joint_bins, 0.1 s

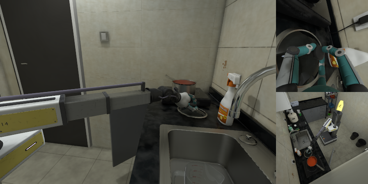R joints -34 145 182 0 -24 60, 871 556 864, 76 51 -41, 65 -61 45, 24, tips 0 -26 146, 6 4 146, -23 12 146. Torso joints 485. Camera 653 -273 1192, -15 94 -31, 99 16 0

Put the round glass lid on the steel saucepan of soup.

128 128 128 128 128 128 16 128 131 126 126 127 126 131 128 126 136
